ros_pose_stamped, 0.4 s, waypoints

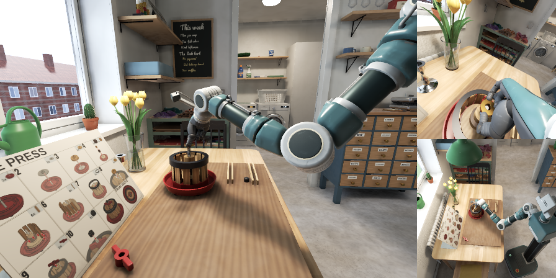R 463 -624 928, 30 -8 -95, -24 -97 0, 18, tips 17 24 107, 17 67 109, 6 45 62, -10 44 56, -22 42 50. Base. Camera 595 99 1136, -28 -93 -24, -96 29 -1
pose: {position: {x: 0.4630, y: -0.6237, z: 0.9285}, orientation: {x: 0.980, y: -0.117, z: 0.157, w: 0.021}}
gripper: {position: 0.0176}
thumb: {thumb_x: 0.0173, thumb_y: 0.0235, thumb_z: 0.1075}
index: {index_x: 0.0170, index_y: 0.0669, index_z: 0.1090}
middle: {middle_x: 0.0063, middle_y: 0.0454, middle_z: 0.0624}
ring: {ring_x: -0.0105, ring_y: 0.0438, ring_z: 0.0559}
little: {little_x: -0.0221, little_y: 0.0421, little_z: 0.0502}
base: {forward: 0.0000, left: 0.0000, turn_left: 0.000}

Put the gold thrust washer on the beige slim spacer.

pose: {position: {x: 0.4630, y: -0.6237, z: 0.8925}, orientation: {x: 0.976, y: -0.116, z: 0.182, w: 0.025}}
gripper: {position: 0.0027}
thumb: {thumb_x: 0.0163, thumb_y: 0.0285, thumb_z: 0.1045}
index: {index_x: 0.0185, index_y: 0.0576, index_z: 0.1051}
middle: {middle_x: 0.0064, middle_y: 0.0454, middle_z: 0.0625}
ring: {ring_x: -0.0100, ring_y: 0.0434, ring_z: 0.0554}
little: {little_x: -0.0215, little_y: 0.0416, little_z: 0.0504}
base: {forward: 0.0001, left: 0.0000, turn_left: 0.000}
